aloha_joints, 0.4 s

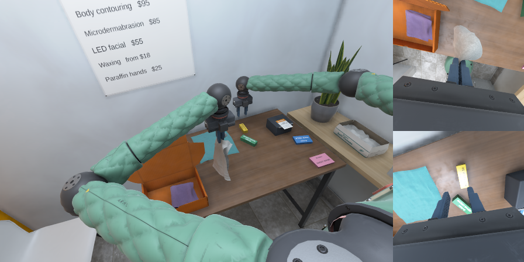R joints 74 33 -86 72 79 -81 47, 944 -222 140, 0 0 -100, -14 -99 0, 39. L joints 72 41 -73 124 81 -101 74, 623 98 318, 0 0 -100, -8 -100 0, 3. Torso joints 812. Base. Camera 100 354 856, 74 -22 -64, -38 -92 -12
[1.261, 0.723, -1.279, 2.159, 1.407, -1.764, 1.300, 0.03, 1.300, 0.576, -1.500, 1.255, 1.376, -1.419, 0.822, 0.35, 0.812, 0.000, 0.000, 0.000]

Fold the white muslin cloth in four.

[1.259, 0.707, -1.280, 2.156, 1.403, -1.764, 1.312, 0.00, 1.300, 0.577, -1.500, 1.257, 1.376, -1.419, 0.823, 0.35, 0.812, 0.000, 0.000, 0.000]
